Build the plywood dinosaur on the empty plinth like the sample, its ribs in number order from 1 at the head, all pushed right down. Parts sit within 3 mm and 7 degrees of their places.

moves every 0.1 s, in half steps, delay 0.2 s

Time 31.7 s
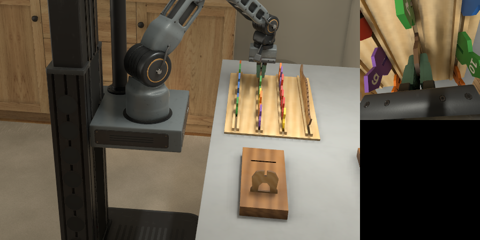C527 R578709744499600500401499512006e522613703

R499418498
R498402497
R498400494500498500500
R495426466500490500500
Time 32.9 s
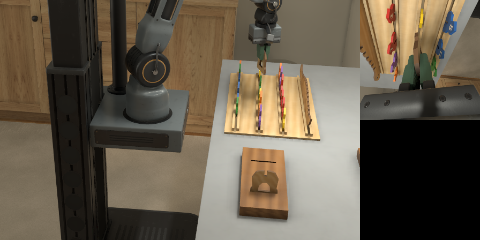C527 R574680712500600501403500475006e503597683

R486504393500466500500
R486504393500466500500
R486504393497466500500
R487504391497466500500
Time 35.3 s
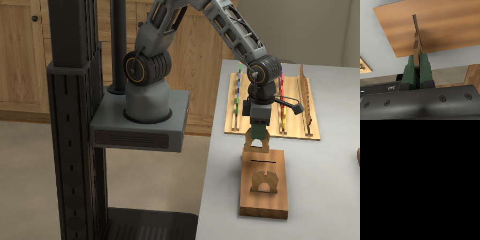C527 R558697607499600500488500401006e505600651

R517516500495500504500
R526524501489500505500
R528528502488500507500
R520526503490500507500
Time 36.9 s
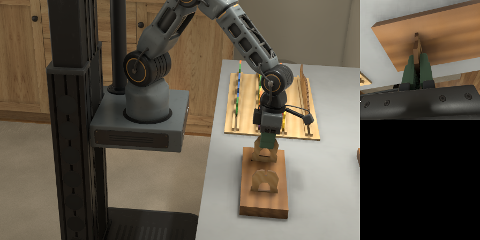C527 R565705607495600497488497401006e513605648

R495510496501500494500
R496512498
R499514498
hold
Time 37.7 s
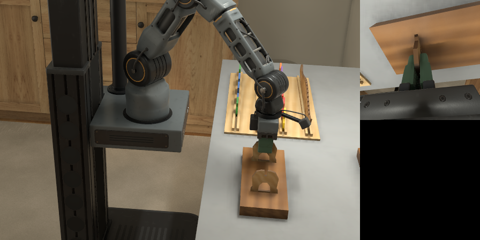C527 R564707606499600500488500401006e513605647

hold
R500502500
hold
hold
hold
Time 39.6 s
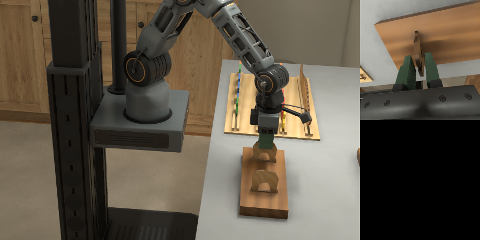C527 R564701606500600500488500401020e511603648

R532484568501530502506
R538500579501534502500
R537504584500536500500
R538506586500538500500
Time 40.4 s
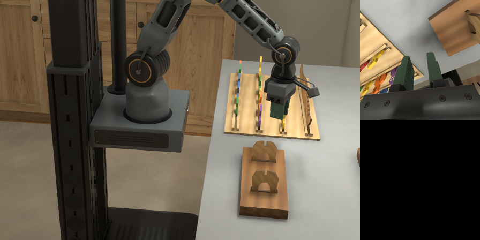C527 R578693635499600500447500415026e510600660

R540506585500538500500
R540506585502538499500
R539504583502536499500
R538504586502536499500
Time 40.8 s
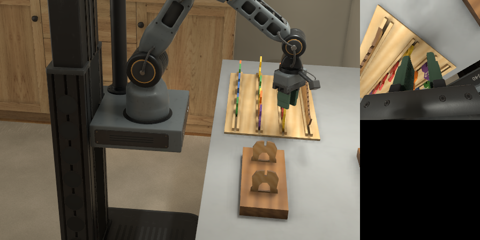C527 R587694654499600500426499433026e515601666

R538504586500538500500
R539506583500538500500
R539506583502536499500
R540504585502536499500
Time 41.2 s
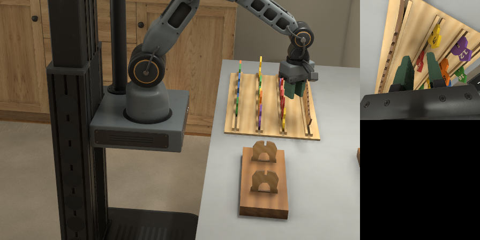C527 R595694672500600500410499456026e520604672

R540504585502536499500
R538504586500536500500
R537504584500536500500
R537504582502536499500
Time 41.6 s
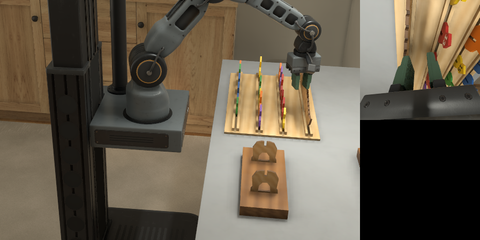C527 R604695691500600500402500482026e527609678

R534504574502534499500
R525504554500524500500
R515504534500514500500
R508502514502506499500
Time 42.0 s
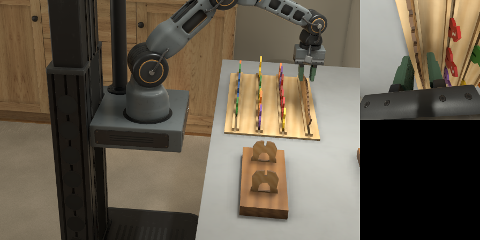C527 R612695707500600500400500507026e534616686

hold
hold
hold
R500516500501500502489
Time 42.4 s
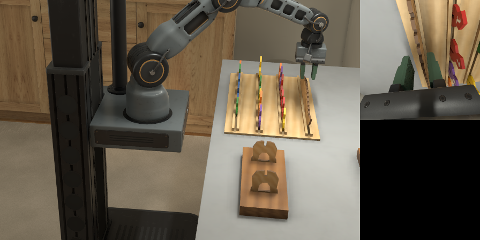C527 R613695710500600500401500512026e536619688

R500532500
R500546500
R498550501
R500544500
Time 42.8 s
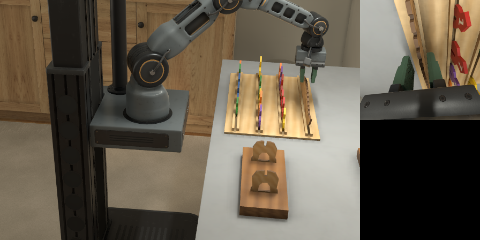C527 R613701710499600501401499512026e538621689

R500536500
R500520500
hold
hold
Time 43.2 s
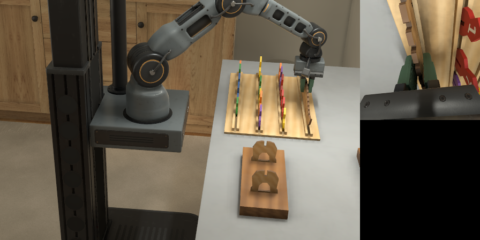C527 R613708711499600501401499512015e539623689

R500502500500500500485
hold
hold
hold
hold
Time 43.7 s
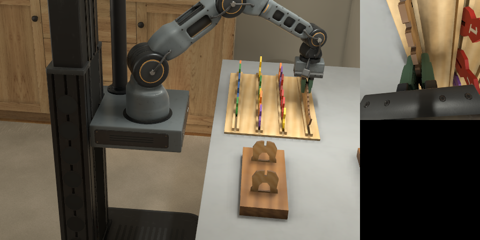C527 R613708711499600501401499512006e540623689

hold
R500500500
R499486498
R499466498
R500438500
R500414500
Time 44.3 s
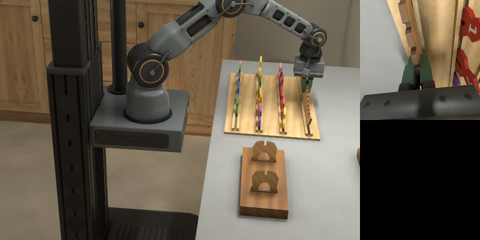C527 R613707711499600500401499512006e539623689

R499400498
R496402491
R483428460
R467462428
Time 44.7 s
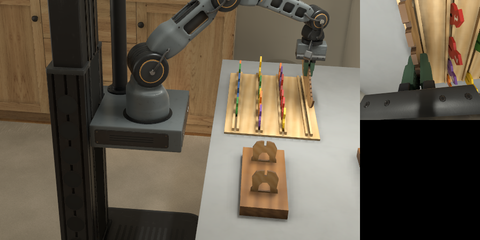C527 R613687710500600501401500512006e534616687

R458486409
R458498405
R458504402
R458504402
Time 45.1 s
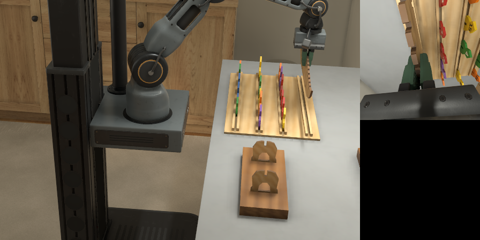C527 R606679695500600501401500512006e524607679

R456502403
R458502405
R458502405
R456504403
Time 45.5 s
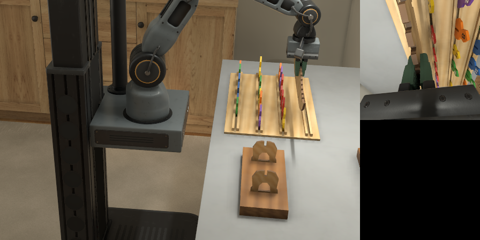C527 R596679674500600501401499512006e516601672

R456502403
R458502405
R456502403
R456502403
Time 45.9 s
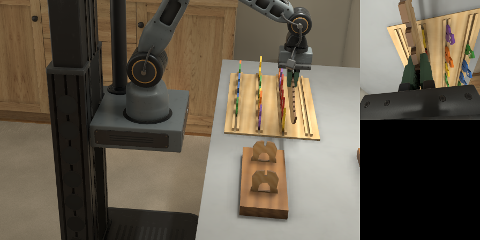C527 R588679656500600501401499511006e510599667

R456504403
R458502402497502500500
R458502402
R456502403498500501500
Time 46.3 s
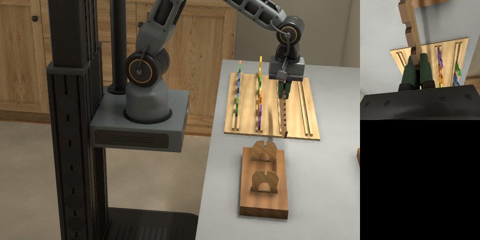C527 R577680632499600501401499512006e505598661

R459506406
R462508414
R472510434
R482510459
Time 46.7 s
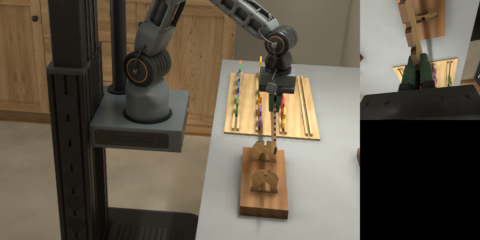C527 R567680612499600501401499512006e504598655

R493506480
hold
hold
hold
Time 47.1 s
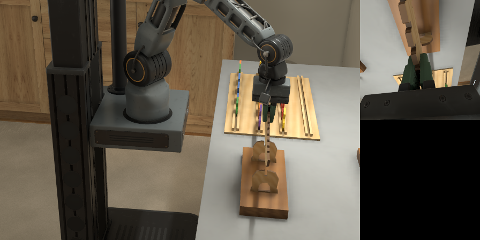C527 R564681604499600500401499512006e504599653

R500502500
R500502497
R499502486
R497504472
R493506450
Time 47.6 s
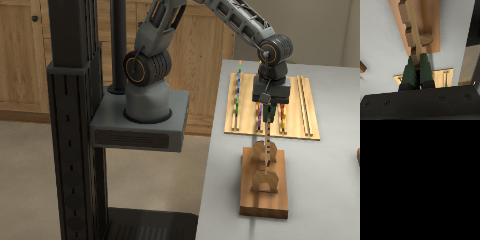C527 R564681603499600500401499512006e504599652

R492506434499500498500
R491510437
R495516452
R498522474
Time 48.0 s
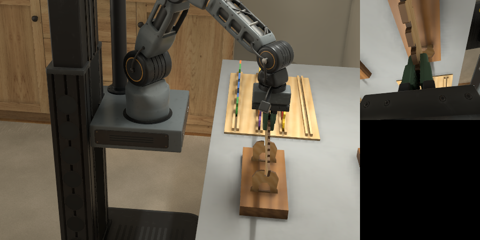C527 R562682592500600500401500512006e506601648

R499526491
R499524498
R500522500
R500520500
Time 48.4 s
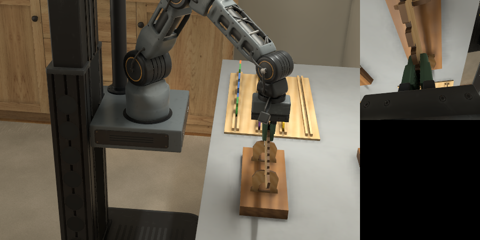C527 R562687587500600500401500512006e508604643

R500518500
R500520500502500499500
R501522502
R500520500
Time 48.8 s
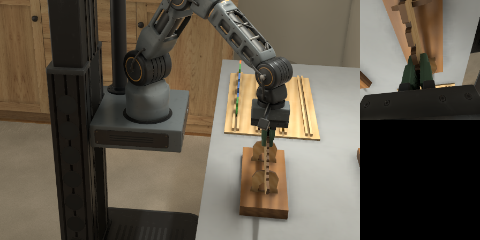C527 R562691587500600500401500512006e509605642

R500516500
R500510500
hold
R500506500
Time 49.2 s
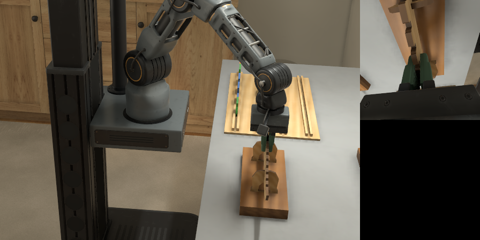C527 R562694587500600501401500512006e510606641

hold
R500502500
hold
hold
hold
R500502500500500500514
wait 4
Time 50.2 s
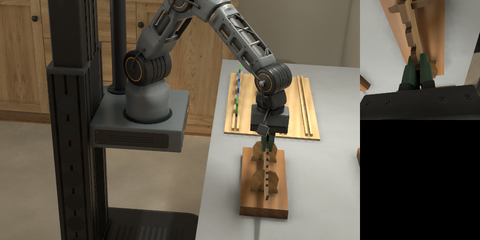C527 R562694587500600501401500512010e510606641

hold
hold
R500492500
R500476500
R500448507
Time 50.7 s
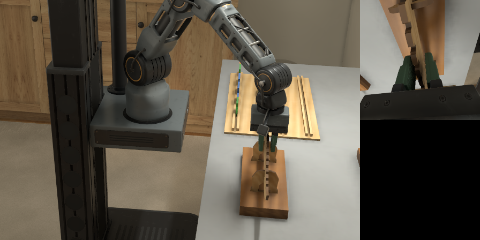C527 R562693587500600501401500512020e510606641

R503426515
R510442545
R521482579500500500506
R526508600
